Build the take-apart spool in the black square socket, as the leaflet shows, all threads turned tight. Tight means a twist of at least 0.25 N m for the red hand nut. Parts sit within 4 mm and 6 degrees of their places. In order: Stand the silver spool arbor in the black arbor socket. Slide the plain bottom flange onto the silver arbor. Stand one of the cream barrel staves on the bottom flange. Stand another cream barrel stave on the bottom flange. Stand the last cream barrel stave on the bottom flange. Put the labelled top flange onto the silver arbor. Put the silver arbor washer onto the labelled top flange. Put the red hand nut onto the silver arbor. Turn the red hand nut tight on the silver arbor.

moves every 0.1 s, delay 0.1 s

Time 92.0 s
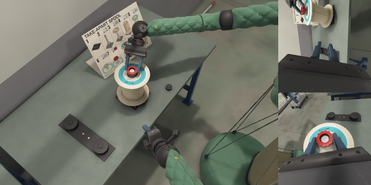C557 R490755445479556420403500525054e624737520 L506753363464556575525583450024e567645231

hold
hold
hold
hold
R502498501500500500511
hold
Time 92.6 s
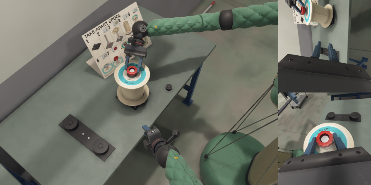C557 R490755445479556420403500526055e624737521 L505753363464556575525583450024e567645231

hold
hold
R501499500501500500500
R501499500505500499500
R502499500510500498500
R502498500514500497500
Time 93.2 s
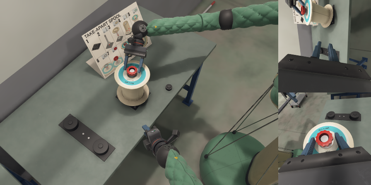C557 R490755445479558421403500526065e623736521 L505753364464556575525583450024e567645231

R502499500516500496500
R501499500518500495500
R502500501518500495500
R502499501518500496500
R502499501519500496500
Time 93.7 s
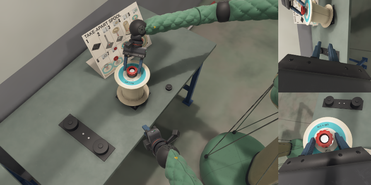C557 R490756445485581443403500526065e614722525 L505753364464556575525583450024e567645231

R502499501519500495500
R502499501518500495500
R502499502518500495500
R502499501518500495500
R502499502519500495500
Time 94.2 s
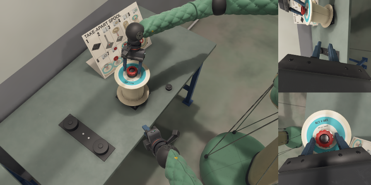C557 R490756446493596473403500526065e604708523 L505753364464556575525583450024e567645231

R502499502518500496500
R501498502516500496500
R502499502512498497500
R502498500507486499500e487492486
R502498501503474500500
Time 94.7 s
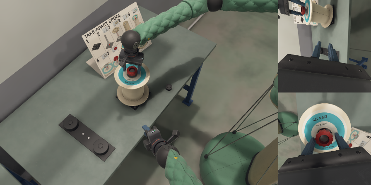C557 R490757446499600498403500525065e597700518 L505753363464556575525583450024e567645231

R502498501501467500500
R501498501500468500500
R502499500499480500500
R501498500499492500500
hold
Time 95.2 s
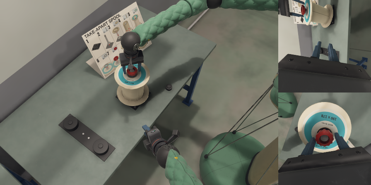C557 R490757447500600501403500478065e595697518 L505753364464556574525583450024e567645231

hold
R502498500500500500482
hold
hold
hold
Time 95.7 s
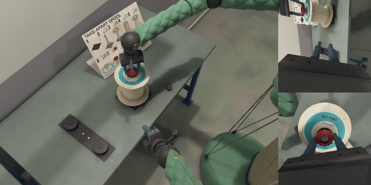C557 R490757447500600500403500476054e595696518 L505753363464556575525583450024e567645231

R501498500500504500500
R501498500500522500492
R502498500500543500500e498514488
R502498500500554500500
R502498500501556500500
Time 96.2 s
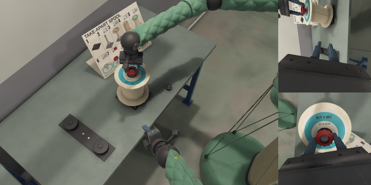C557 R490757447500600500404500527054e596701517 L505753363464556575525583450024e568645231

R501498500500555500500e499516486
R501498500500555501500
R501498500501556501500
R501498500501555501500e499517484
R501498501500556501500
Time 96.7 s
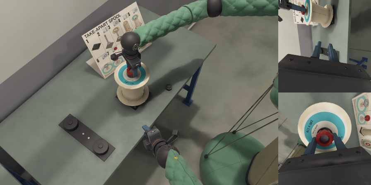C557 R490757446500600500460500592054e597707514 L505753363464556575525583450024e568645231

R501498501500556501500
R501498501501555501500
R501499500501556501500e500518480
R501498501501556501500
R502499500501556500500
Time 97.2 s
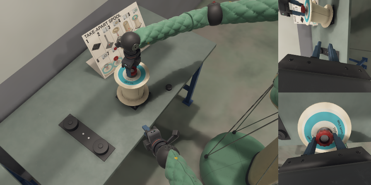C557 R490757446500600500564500577054e600719508 L505753363464556575525583450024e567645231

R502499501500555500500
R502499501500555500500e500519477
R502499501500555500500
R501499500501556500500
R501499500501556500500e500517472
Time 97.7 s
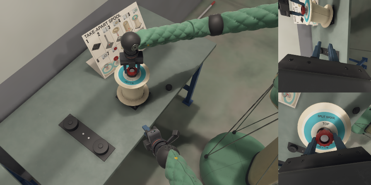C557 R490757447500600500600500499054e602728501 L505754363464556575525583450024e567645231

R502499500500552500511
R502499500500534501500
Re495496496
R502499500500502500500
R502498500500496500500e492489503
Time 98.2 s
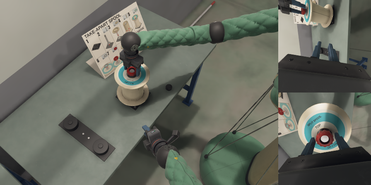C557 R490757447500600500582500442065e604734494 L505753363464556575525583450024e567645231

R501498499500477500500e488472520
R501497500500457500500
R501497502500446500500
R502499500500443500500
R502497500500443500500
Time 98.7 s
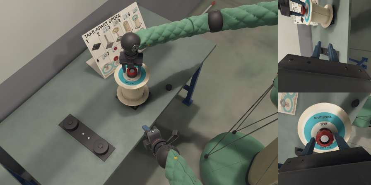C557 R490757446500600501600500510065e601721506 L505753363464556575525583450024e567645231

R502498500499444500500
R502498501499445499500
R502498501500444500500
R502498500500444500500
R501498500499444500500
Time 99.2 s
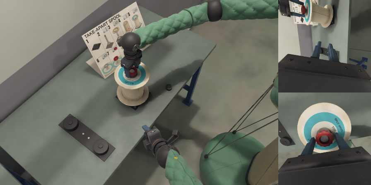C557 R490757446500600501544499590065e598710513 L505753363464556575525583450024e567645231

R501498500499444500500e492484500
R502498501500443500500
R502498500500443500500
R502498500500444500500
R501498500500444500500e492487497
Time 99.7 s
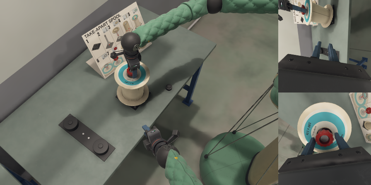C557 R490758446500600501456499590065e597703516 L505753363464556575525583450024e567645231

R501498500500443500500
R501497500500444499500
R502497501500445499500
R502498500499444500500
R502499500499444500500e494492495
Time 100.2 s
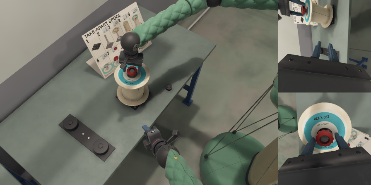C557 R490757446500600501400500509065e594694518 L505753363464556575525583450024e567645231

R502498501500444500500
R501498501500444500500
R501498500500444500500
R502498500500443500500
R502497500500444500500e493493493
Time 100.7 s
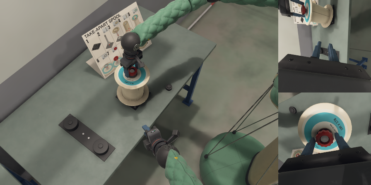C557 R490757446499600501448500414065e593687520 L505753363464556575525583450024e567645231

R502499501500444499500
R501499500500444499500
R501498500500447500500
R502498500500466500500
R502498501500488500500
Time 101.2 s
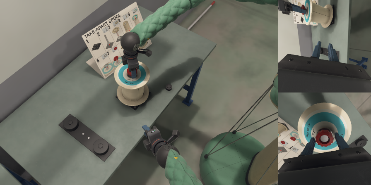C557 R490757446500600501534501406065e592683520 L505753363464556575525583450024e567645231

hold
hold
R502499500500500500482
hold
hold
hold
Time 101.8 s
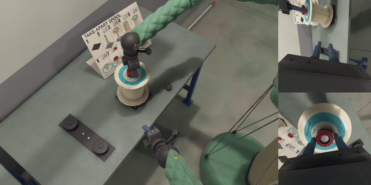C557 R490757446500600501536501407054e592683520 L505753363464556575525583450024e567645231

hold
hold
R502498500500504500493
R502498500500523500500
R502498500500543501500e498512492
R502498500500554501500
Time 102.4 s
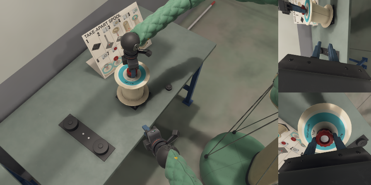C557 R490757446500600501505501400054e592684520 L505754363464556575525583450024e567645231

R502498501500555501500
R501498501500555500500
R501498500500557500500
R502498500500556501500e498515490
R502498500500556501500
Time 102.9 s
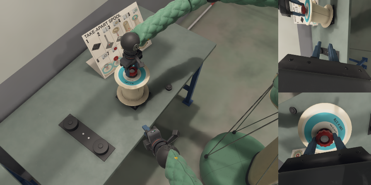C557 R490758446500600500419500442054e594690520 L505753363464556575525583450024e568645231

R501498501500556500500
R502498500500556500500
R502498500501556501500
R502498500501555500500e499516488
R502498500500556500500
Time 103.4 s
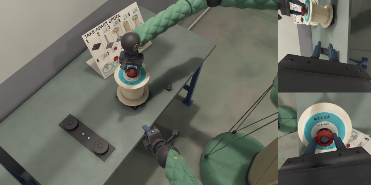C557 R490758446500600501407500538054e595696518 L505753363464556575525583450024e568645231

R502498500500557501500
R502498500500557501504
R501498500500555500500
R501498500500557500500e499518485
R502498500500557501500
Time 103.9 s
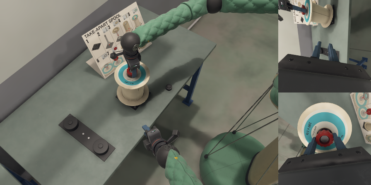C557 R490758446500600500484500599054e597705516 L505753363464556575525583450024e568645231

R502498500501555501500
R502498500501556500500
R501498501500556500500e499518482
R502498501500556500500
R502498500501557500500
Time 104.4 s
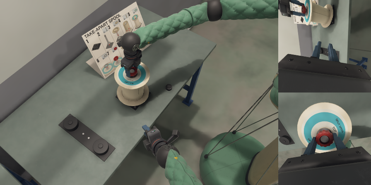C557 R490758446500600500574500567054e599714511 L505753363464556575525583450024e568645231

R502498500501556500500
R501498500500555500500e499518479
R501498500500556500500
R502498500500557500500
R502498500500553500512
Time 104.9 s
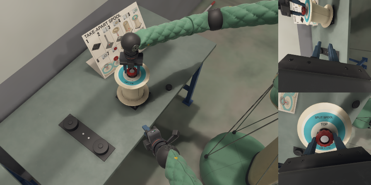C557 R490758446500600500596500472054e602724504 L505753363464556575525583450024e568645231

R501498500500533500500
R501498501500513500500
hold
R502499501500496500500
R502499500500477500500
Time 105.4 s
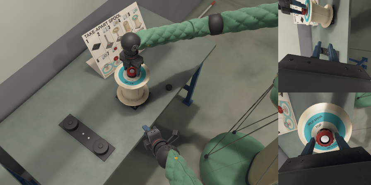C557 R490758446500600500584500446066e602727502 L505753363464556575525583450024e567645231

R502498500500457500500e492484505
R502498500500446500500
R501498500500444500500
R501498501500444500500
R501498501500443500500
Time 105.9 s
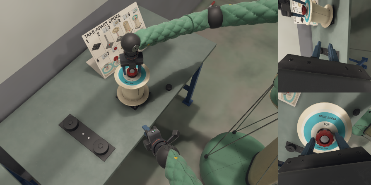C557 R490758446500600501594500534066e600717509 L505753363464556575525583450024e567645231

R502498500499445500500
R502498499499444500500e491483502
R502497500500444500500
R502498500500444500500
R501497501500444500500
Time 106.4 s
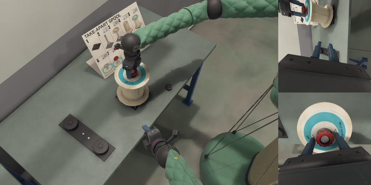C557 R490758446500600501532499595066e598710513 L505753363464556575525583450024e567645231

R502498501500444500500
R502498500500444500500e493487498
R502498500499445499500
R502498500499445499500
R501498501500444500500
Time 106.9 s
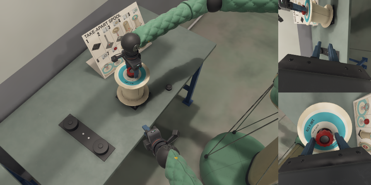C557 R490758446500600501437500577066e596701517 L505753363464556575525583450024e567645231

R501498500500443500500
R502498500500444500500
R501498500499444500500e493491495
R502498500500444500500
R502498501500443500500
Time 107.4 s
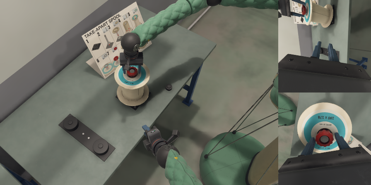C557 R490758446500600501403500477066e594692519 L505754363464556575525583450024e567645231

R501497501500444500500
R502499500500444499500
R501498500500444500500
R502498500500443500500e495497493
R502498501500444500500
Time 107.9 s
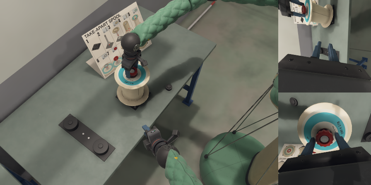C557 R490758446499600501468500405066e593686520 L505753363464556575525583450024e567645231

R502499500500444499500
R501498501500447500500
R501498500500466500500
hold
hold
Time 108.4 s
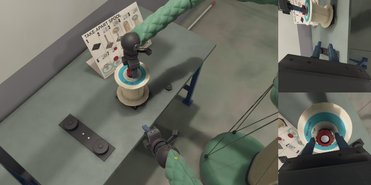C557 R490758446500600501537501407066e592683520 L505753363464556575525583450024e567645231

hold
R502498500500500500481
hold
hold
hold
R502499501500512500500
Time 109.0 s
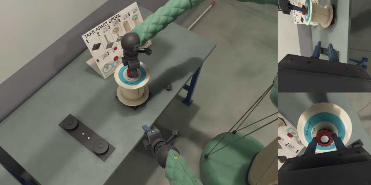C557 R490758446500600501537501407053e592683520 L505753363464556575525583450024e567645231

R502499501500534500500
R502499501500550500500
R502499500500556500500
R501499500500557501500
R501499500500556501500e499515491
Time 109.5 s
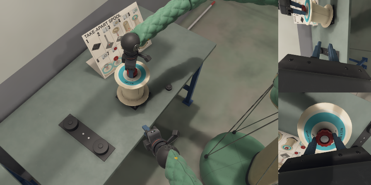C557 R490758446500600501477501403053e593686520 L505753363464556575525583450024e567645231

R502499500500556501500
R502499500500556501500
R501499500500556501500
R501499501500556501500
R502499500500556501500e499517489
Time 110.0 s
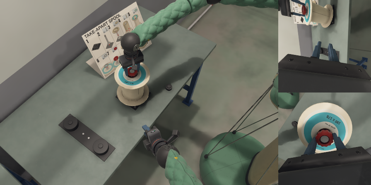C557 R490758446500600500402500478053e594692519 L505753363464556575525583450024e568645231

R501499500501556501500
R501499500501555500500
R501499500500556501500
R502499500500555501500
R501499501501556501500
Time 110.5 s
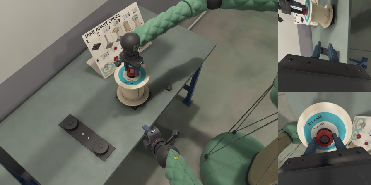C557 R490758446500600500429500571053e596700517 L505753363464556575525583450024e567645231

R501499501501557500500e500518486
R501499500501557501500
R502499500501555501500
R501499501501555501500
R501499501501555500500
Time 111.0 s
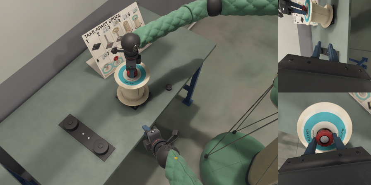C557 R490759446500600500522500598053e598708514 L505753363464556575525583450024e567645231

R501499501501557500500e499518482
R502499500501557500500
R502499500501556500500
R501499500501556500500
R501499501500556500500e500519478
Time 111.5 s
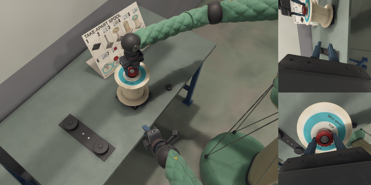C557 R490759446500600500594500533053e600718509 L505753363464556575525583450024e567645231

R501499501500556500500
R502499500500556500500
R502499500500545500513
R502499500501522500500
hold
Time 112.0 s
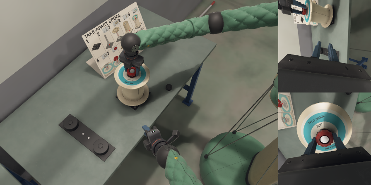C557 R490759446500600500585500447061e602727502 L505753363464556575525583450024e567645231

R501498501500501500500
R501498501499488500500
R502498500500466500500
R502498500500450500500
R502498500500445500500e491480508
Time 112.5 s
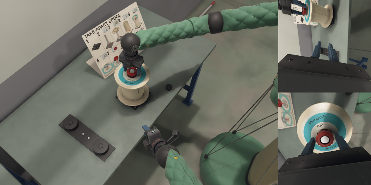C557 R490759446500600501596500473066e601722505 L505753363464556575525583450024e567645231

R501498500499444500500
R501498500499445500500
R502498501500445500500
R502498500500444500500
R501498500500443500500
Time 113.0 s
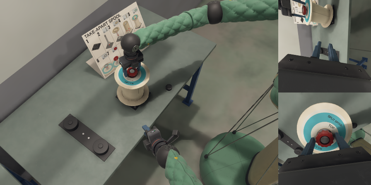C557 R490759446500600501575499567066e599712512 L505753363464556575525583450024e567645231

R501498501500444500500e492484501
R502497501499444500500
R502498500499445500500
R501497500500445500500
R502498500500445500500
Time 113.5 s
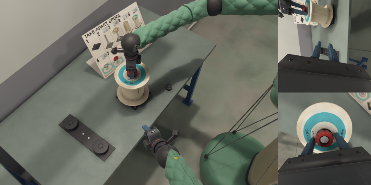C557 R490759446500600501493499600066e597705516 L505753363464556575525583450024e567645231

R502498500500444500500
R502499500500444500500e493490496
R501498500500445499500
R501498501500444499500
R501497500499443500500
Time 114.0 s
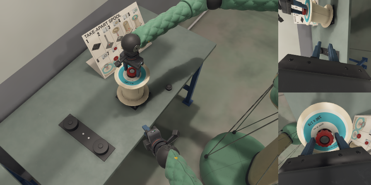C557 R490759446500600501408500539066e595695518 L505753363464556575525583450024e567645231

R502498500499443500500
R503499500500445500500
R501498501500444500500
R502498501500445500500e494493494
R501498501500444500500
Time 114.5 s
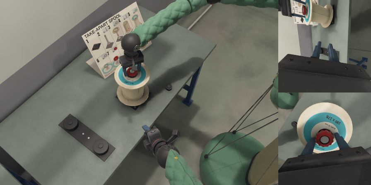C557 R490759446500600501413500451066e593690520 L505753363464556575525583450024e568645231

R502498500500445499500
R501498500500444499500
R502498500500443500500
R502498500500445500500
R502498500500456500500
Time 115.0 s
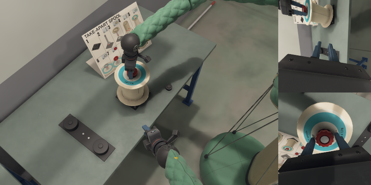C557 R490759446500600501505501400066e592683520 L505753363464556575525583450024e567645231

R501499500500477500500
R501498500
hold
hold
R502498501500500500481
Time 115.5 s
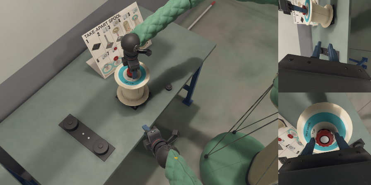C557 R490759446500600501534501406066e592682520 L505753363464556575525583450024e567645231

hold
hold
hold
hold
hold
R501498500500512500500e497509491
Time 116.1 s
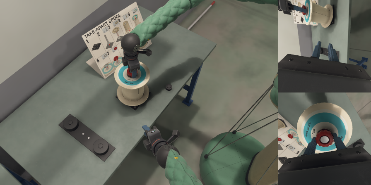C557 R490759446500600501534501406054e592682520 L505753363464556575525583450024e568645231

R501499500500534500500
R502499500500550501500
R502499500500555501500
R501499501500556501500
R501499501500557501500
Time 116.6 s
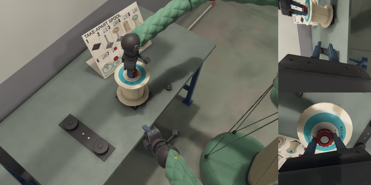C557 R490759446500600501456501410054e593687520 L505753363464556575525583450024e567645231

R501499501500557501500
R501499500500557501500e499516490
R501499500500556501500
R501499500500555501500
R501499501500556501500
